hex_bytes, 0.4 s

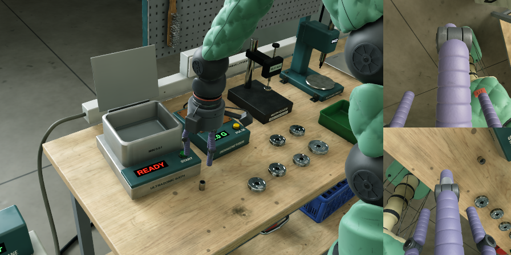R 61 644 759, 0 100 -1, -45 1 89, 60. L -27 413 39, 0 100 0, -60 0 80, 102. Camera 874, 3 60 80, 100 -5 0

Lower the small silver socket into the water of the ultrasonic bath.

62EA07BE08067F588E709800800800800800800000
